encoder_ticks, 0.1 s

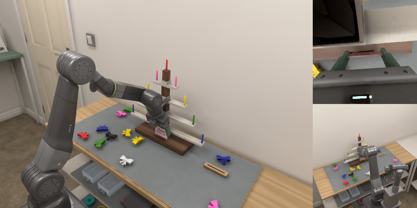R joints 6 33 83 3 44 -8, 622 -115 87, 34 0 -94, 0 -100 0, 80. Torso joints 336. Base. Camera -160 -703 773, 69 55 -48, 63 -78 2
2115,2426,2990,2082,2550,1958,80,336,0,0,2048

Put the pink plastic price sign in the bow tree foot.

2097,2432,3002,2073,2532,1981,73,336,0,0,2048
